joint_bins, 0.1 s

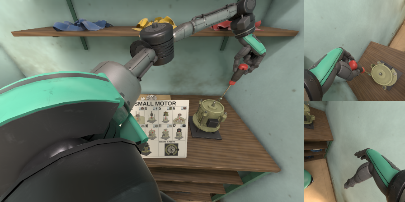R joints 113 105 -58 127 -72 99 -161, 261 -377 480, 0 0 -100, 99 14 0, 96, tips 15 -12 123, 21 106 124, 4 106 125, -13 107 122, -28 104 102. L joints 106 34 -92 47 117 -80 -49, 617 236 390, 1 9 -100, -48 88 7, 14, tips 15 -27 124, 15 -67 125, 7 -45 63, -10 -43 56, -22 -42 51. Torso joints 416. Base. Head 57 39. Camera 51 71 586, 42 65 -63, 84 -55 -1

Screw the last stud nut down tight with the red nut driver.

128 128 128 128 128 128 127 255 128 128 128 128 128 128 128 128 128 128 128 128 128 128 128 132 138 123 149 115 144 164 0 128 128 128 128 128 128 128 128 128 128 128 128 128 128 128 128 128 128 128 128 128
